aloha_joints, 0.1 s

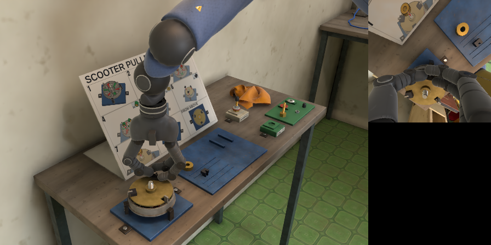R joints 130 3 -123 105 -51 31 -26, 676 134 70, 1 0 -100, -80 -60 0, 1, tips 0 -16 160, 15 -1 156, -15 16 162. Torso joints 538. Base. Camera 194 655 642, 52 -68 -51, -79 -61 1
[2.265, 0.046, -2.147, 1.824, -0.893, 0.536, -0.454, 0.01, 0.000, -0.016, 0.160, 0.015, -0.001, 0.156, -0.015, 0.016, 0.162, 0.538, 0.000, 0.000, 0.000]

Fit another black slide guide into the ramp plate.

[2.265, 0.046, -2.147, 1.825, -0.893, 0.536, -0.454, 0.00, 0.000, -0.015, 0.159, 0.015, -0.001, 0.155, -0.015, 0.015, 0.161, 0.538, 0.000, 0.000, 0.000]
